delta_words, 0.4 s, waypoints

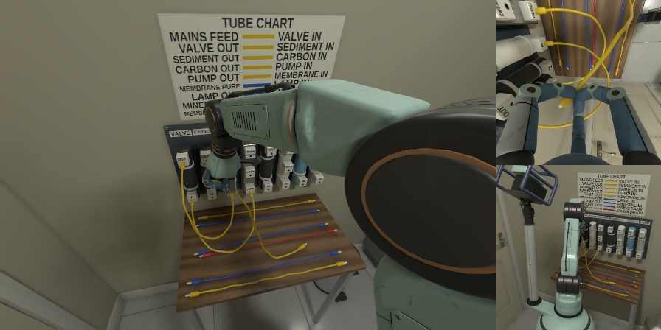R -79 393 423, -13 98 17, -37 11 -92, 0, tips 0 -12 132, 2 3 133, -7 5 132. Base. Head -8 36. Camera 1547, 0 59 81, 100 0 0

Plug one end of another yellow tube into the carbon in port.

R left 31 down 98 away 56 tipnear 2 cw 30 tipleft 3 open 34t500527472i468480450m530482457 B500500500 E500500
